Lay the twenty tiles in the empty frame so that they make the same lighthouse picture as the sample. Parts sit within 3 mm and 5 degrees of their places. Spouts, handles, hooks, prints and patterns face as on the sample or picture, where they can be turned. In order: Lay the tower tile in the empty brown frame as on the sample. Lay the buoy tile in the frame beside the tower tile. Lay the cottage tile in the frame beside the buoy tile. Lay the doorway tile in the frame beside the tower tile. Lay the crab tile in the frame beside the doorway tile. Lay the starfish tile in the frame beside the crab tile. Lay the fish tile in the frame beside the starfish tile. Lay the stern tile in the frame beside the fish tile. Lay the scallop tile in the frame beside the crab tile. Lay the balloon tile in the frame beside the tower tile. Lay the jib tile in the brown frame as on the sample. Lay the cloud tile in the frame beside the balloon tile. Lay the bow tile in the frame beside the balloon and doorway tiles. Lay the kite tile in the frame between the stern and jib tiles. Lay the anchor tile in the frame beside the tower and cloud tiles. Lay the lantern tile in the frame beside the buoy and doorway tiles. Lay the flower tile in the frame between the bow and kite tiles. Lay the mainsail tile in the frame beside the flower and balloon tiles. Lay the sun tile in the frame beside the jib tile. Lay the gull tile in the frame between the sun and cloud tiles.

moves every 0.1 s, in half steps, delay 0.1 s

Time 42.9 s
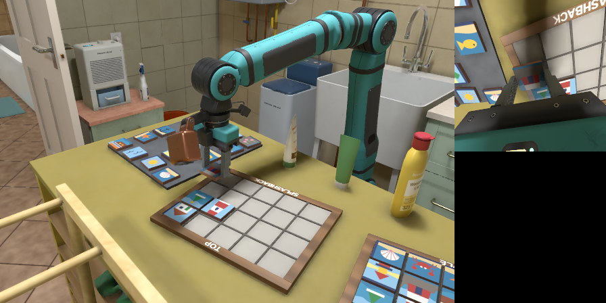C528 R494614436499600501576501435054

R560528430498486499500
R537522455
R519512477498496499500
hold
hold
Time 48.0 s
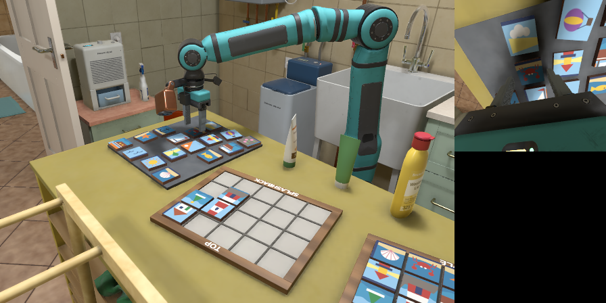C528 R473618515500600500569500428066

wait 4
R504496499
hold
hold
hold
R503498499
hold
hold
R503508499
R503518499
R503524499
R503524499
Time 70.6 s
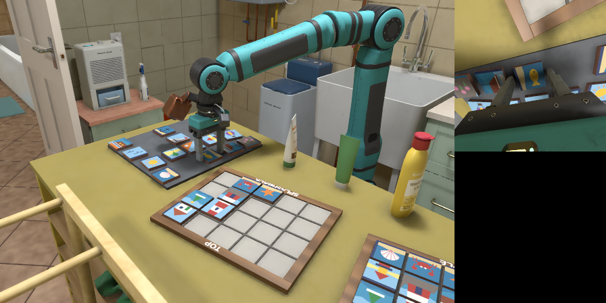C528 R487623474500600500427500432066

hold
R502498501500500500480
hold
hold
hold
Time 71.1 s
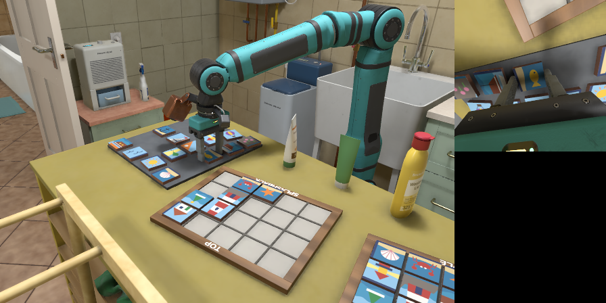C528 R487623474500600500427500432055

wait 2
R503482499
R504466499
R509454493500498500500
R519452481
R540458459500496500500
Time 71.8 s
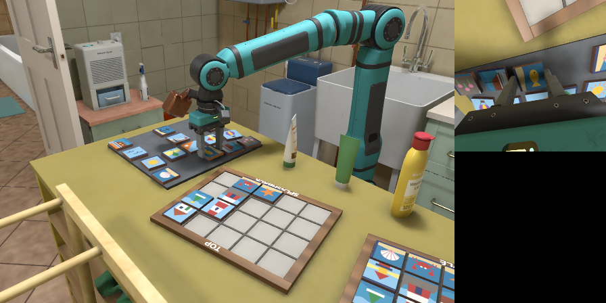C528 R488619474500600500427500432054

R563464435500494500500
R587470407500490500500
R606476389500488500500
R617486375500486500500
R623494369500486500500
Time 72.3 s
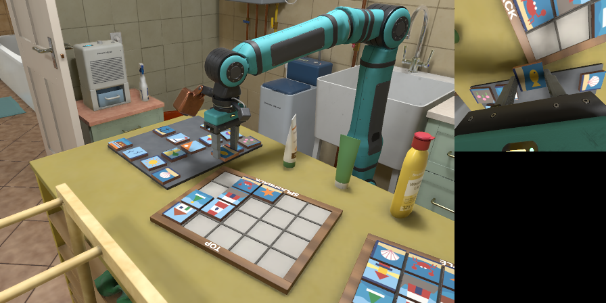C528 R501613460500600500430500428054

R624502367498486499500
R624512367499486497500
R623518369499486497500
R620524372499486497500
R607526387498488499500
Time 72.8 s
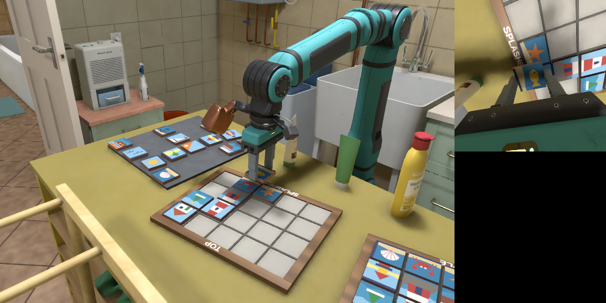C528 R523615435500600501437500422054

R590526406498490499500
R563522433
R542516459
R522510480
hold
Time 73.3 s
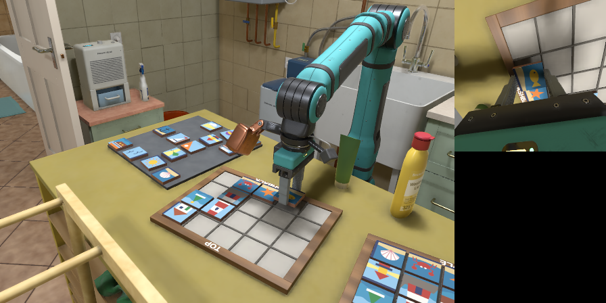C528 R537619420500600500441500419054

hold
hold
R502498501500498500500
hold
hold
hold
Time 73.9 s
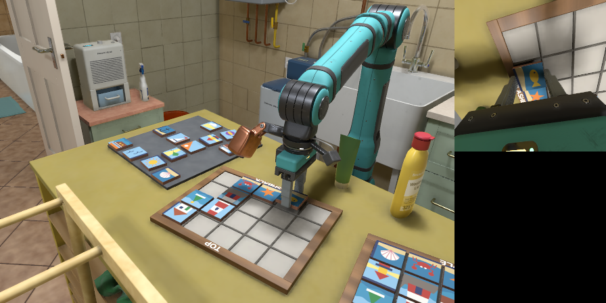C528 R538620419500600500442500418054

hold
hold
hold
hold
R499498504
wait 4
R499502502
R499508502
R499512504
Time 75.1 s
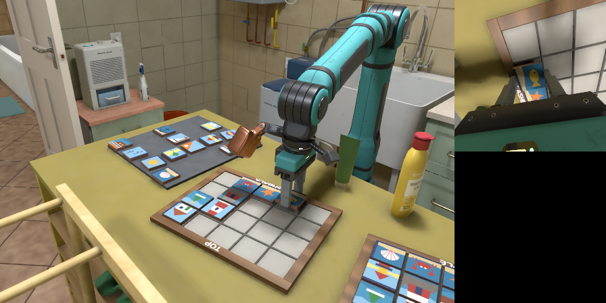C528 R538620419500600500442500418054

R501514503
R501510503
R501506503
hold
R501500503
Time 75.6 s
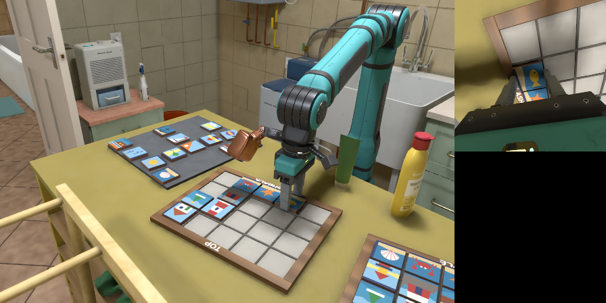C528 R537623419500600500442500418054

hold
R501500503501502498500
hold
hold
R501498503500500500500
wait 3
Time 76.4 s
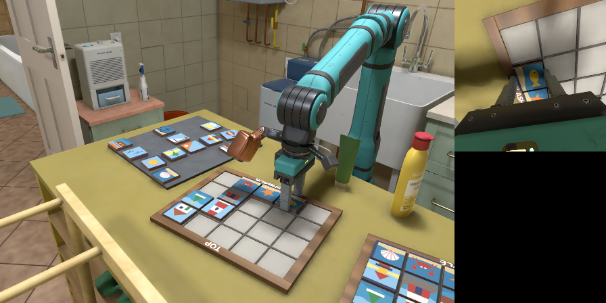C528 R538623419500600500442500419054

R499498502500500500510
R499498502500500500509
hold
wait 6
R502482501
R499468502
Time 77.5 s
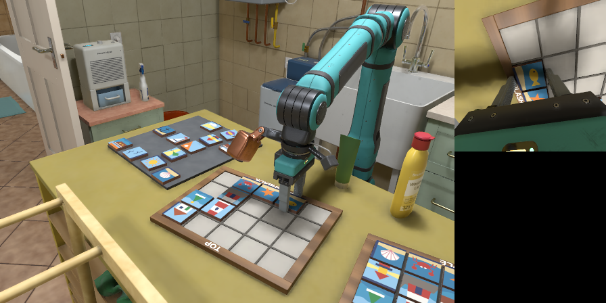C528 R537623419500600500442500419063

R491458507
R477456517500502500503
R448462535500504500500
R417466552
R382472572500506500500
